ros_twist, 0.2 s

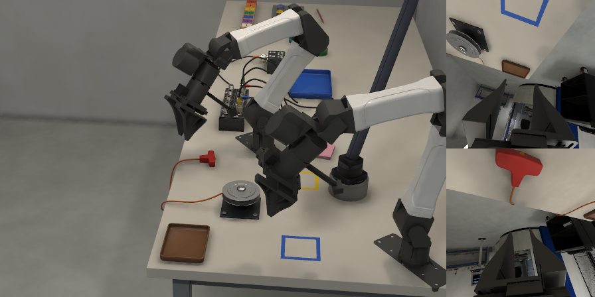R 292 -336 94, 61 0 -79, 2 100 2, 33. L 334 127 147, 43 -43 -79, 58 81 -13, 54. Camera 1140 1211 1037, -46 -74 -49, -85 53 1

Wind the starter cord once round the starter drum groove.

right_twist: {linear: {x: -0.007, y: -0.016, z: -0.070}, angular: {x: 0.12, y: 0.38, z: -0.57}}
right_gripper: {position: 0.033}
left_twist: {linear: {x: -0.002, y: -0.230, z: 0.013}, angular: {x: 0.25, y: 0.24, z: -0.26}}
left_gripper: {position: 0.054}
